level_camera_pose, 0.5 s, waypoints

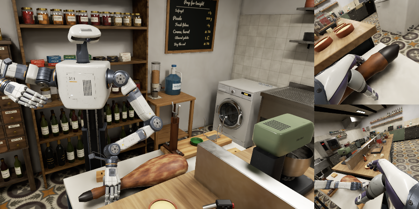R -504 329 943, 70 56 44, 60 -14 -79, 96, tips 16 -12 123, 21 106 124, 4 106 125, -12 107 121, -28 104 102. L -230 814 890, -19 98 -12, -36 4 93, 96, tips 15 12 123, 21 -105 124, 4 -106 125, -12 -107 122, -28 -105 102. Base. Camera 841, 1 34 94, 100 -3 0
R374582486570556544560486421096t500500500i500500500m500500500r500500500l500500500 L442704472481598488464504593096t500500500i500500500m500500500r500500500l500500500 B500500500

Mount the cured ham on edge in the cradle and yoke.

Rt500501500i500500501m500501500l500499500 L442704472481598488464504593033t499451500i503525504m499528499r496527502l496524509
